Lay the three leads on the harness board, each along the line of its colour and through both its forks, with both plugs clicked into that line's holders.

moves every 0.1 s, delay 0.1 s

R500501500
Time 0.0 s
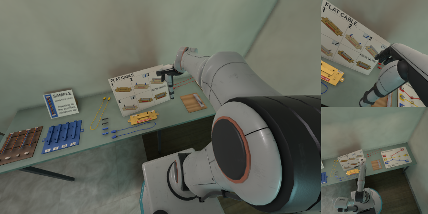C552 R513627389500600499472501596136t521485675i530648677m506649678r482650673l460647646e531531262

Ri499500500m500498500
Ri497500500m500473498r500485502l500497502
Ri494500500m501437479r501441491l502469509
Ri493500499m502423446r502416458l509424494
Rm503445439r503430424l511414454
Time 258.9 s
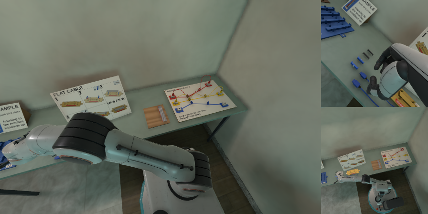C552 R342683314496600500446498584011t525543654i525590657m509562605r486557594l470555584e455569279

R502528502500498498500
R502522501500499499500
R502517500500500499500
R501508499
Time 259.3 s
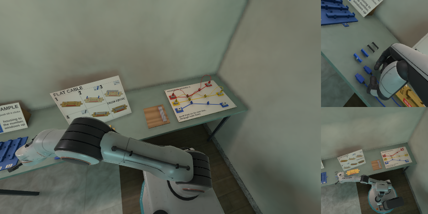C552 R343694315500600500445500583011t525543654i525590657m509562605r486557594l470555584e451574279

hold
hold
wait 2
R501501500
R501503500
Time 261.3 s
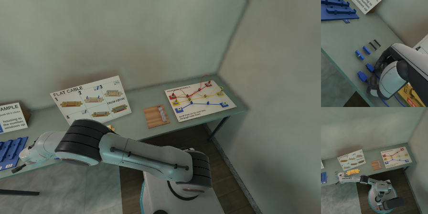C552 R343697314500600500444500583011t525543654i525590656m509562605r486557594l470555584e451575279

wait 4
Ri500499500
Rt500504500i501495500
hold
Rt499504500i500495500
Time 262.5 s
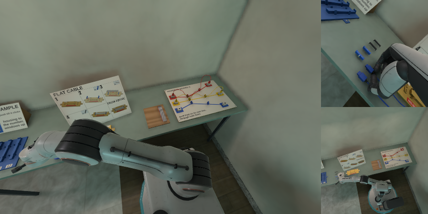C552 R343697314500600500444500583002t525549654i526581657m509562605r486557594l470555584e451575279

Rt500504500i501495500
Rt500504500i500495500
Rt500504500i500495500
Rt500504500i500495499
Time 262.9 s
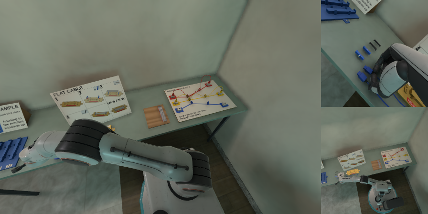C552 R343697314500600500444500583000t525552655i527576657m509562605r486557594l470555584e451575279

Rt500500499i500499500
Rt500504498i501496498m500500499r500501498l500500499
Rm500500497r500501497l500501497
Rm500500496r500500496
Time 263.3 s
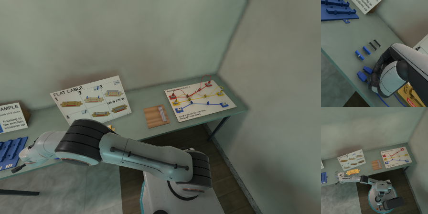C552 R343697314500600500445500583000t524553655i527575657m509562605r486557593l470555584e451575279

Rm500500496r500500497l500501497
Rr500501497
Rm500500498
Rl501500499
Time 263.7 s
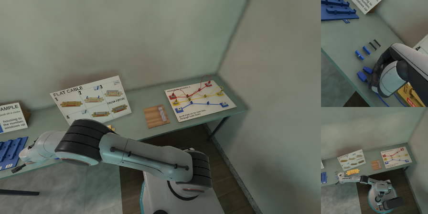C552 R343697314500600500445500583000t524554655i527574657m509562600r486558589l469557580e451575279

R502495500
R505487501
R508477502497501502500
R511468503493501504500
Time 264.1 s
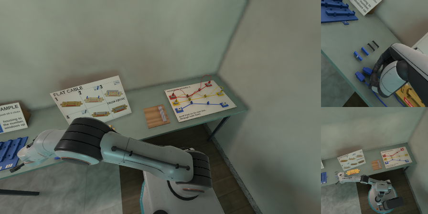C552 R345691315499600499445500583000t524554655i527574657m509562599r486558588l470557580e454571280

R516458504489502507500
R522452505486503510500
R526450506485503511500
R529450508485504512500
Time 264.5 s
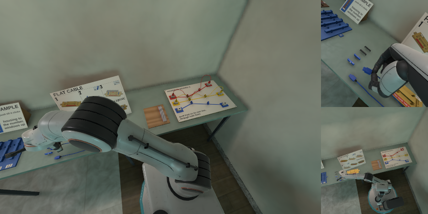C552 R352671316484597481448508585000t524554655i527574657m509562599r486558588l470557580e470553283

R531452508487505514500
R533453508488506515500
R532453507490507516500
R530452507493507516500
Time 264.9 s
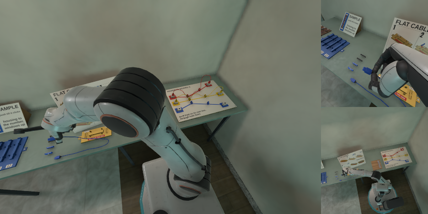C552 R363652318463587469452511587000t524554655i527574657m509562599r486558588l470557580e487542283

R527451505495507517500
R524449503496507518500
R521448502498508519500
R519447501499508519500
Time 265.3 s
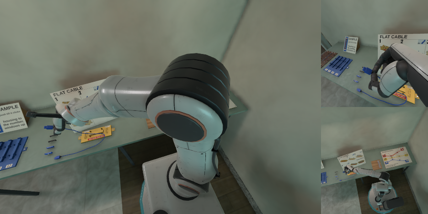C552 R373629320437572469460504592000t524554655i527574657m509562599r486558588l470557580e509533278

R517447500500508518500
R514446499502509518500
R508446498502509518500
R501446497502508517500
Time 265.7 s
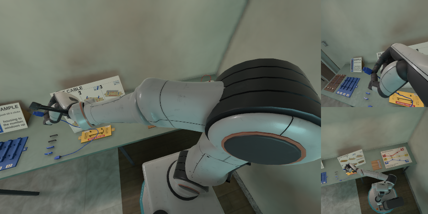C552 R378600321414549482475492596000t524554655i527574657m509562599r486558588l470557580e530531269

R494446496501508516500
R489444494501508516500
R487446494500509515500
R486445494499510514500
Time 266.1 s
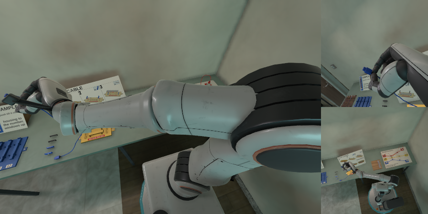C552 R374578320405530493488486598000t524554655i527574657m509562599r486558588l470557580e533531268

R486447494498510513500
R486446494497510512500
R487447495496510511500
R487446494494511510500
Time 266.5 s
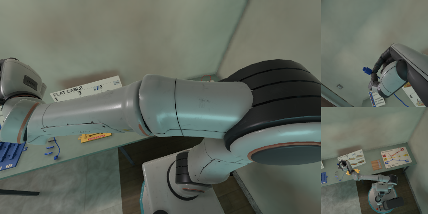C552 R368553318401513507506489599000t524554655i527574657m509562599r486558588l470557580e530531270

R488451494493510509500
R490461495493508507500
R494476498496505505500
R498491500
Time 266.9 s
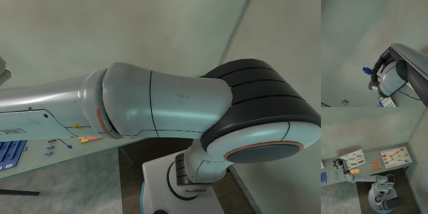C552 R362532317402503521521500598000t524554655i527574657m509562599r486558588l470557580e521531270

R501499501500500501500
hold
hold
hold
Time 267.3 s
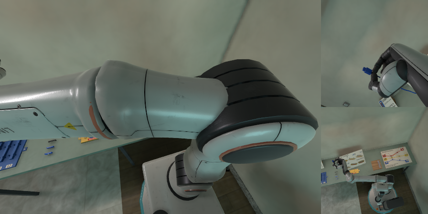C552 R362532317402502521521500598000t524554655i527574657m509562599r486558588l470557580e521531270

hold
hold
hold
hold
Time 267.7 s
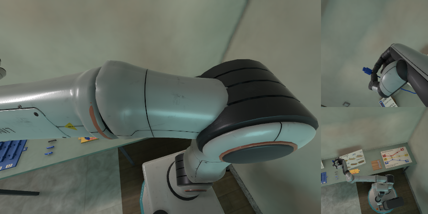C552 R362532317402502521521500598000t524554655i527574657m509562599r486558588l470557580e521531270

hold
hold
hold
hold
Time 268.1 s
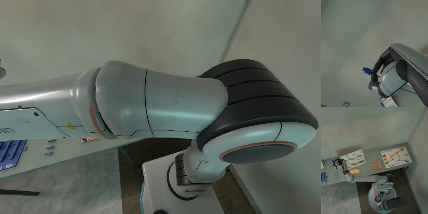C552 R362532317402502521521500598000t524554655i527574657m509562599r486558588l470557580e521531270

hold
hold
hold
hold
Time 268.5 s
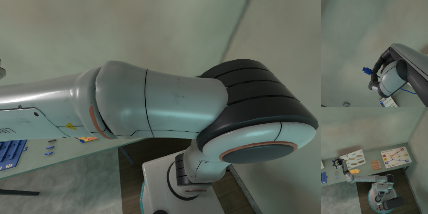C552 R362532317402502521521500598000t524554655i527574657m509562599r486558588l470557580e521531270

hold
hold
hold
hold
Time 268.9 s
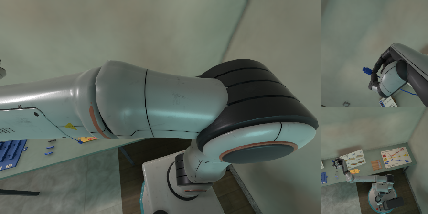C552 R362532317402502521521500598000t524554655i527574657m509562599r486558588l470557580e521531270

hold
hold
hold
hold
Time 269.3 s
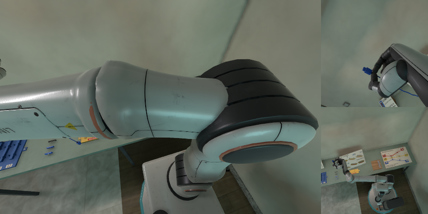C552 R362532317402502521521500598000t524554655i527574657m509562599r486558588l470557580e521531270

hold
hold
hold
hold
